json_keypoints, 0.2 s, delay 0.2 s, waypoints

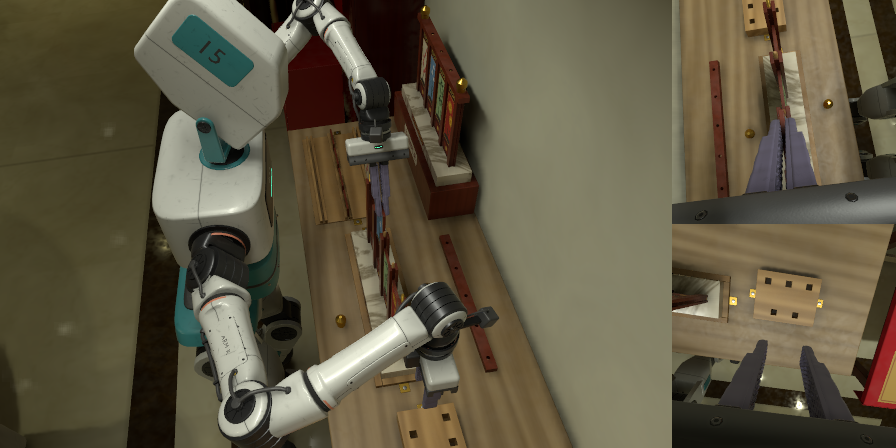R 402 -450 1096, 0 0 -100, 6 -100 0, 40. L 385 -20 1090, 2 -43 -90, -100 -6 0, 5. Base. Camera 261 -856 2029, 1 65 -76, 99 -9 -6
{"right": {"points": [402.0, -450.0, 1215.9, 400.1, -419.8, 1096.0, 403.7, -479.3, 1095.8]}, "left": {"points": [382.4, 32.6, 1198.2, 372.9, -20.3, 1090.2, 397.8, -18.8, 1090.2]}, "base": [0.0, 0.0, 0.000]}

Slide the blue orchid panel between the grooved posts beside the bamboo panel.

{"right": {"points": [401.9, -449.3, 1215.6, 400.1, -419.7, 1095.6, 403.9, -479.2, 1095.7]}, "left": {"points": [382.2, 33.7, 1124.1, 375.6, -19.6, 1016.3, 395.6, -18.4, 1016.3]}, "base": [-0.1, 0.0, 0.000]}
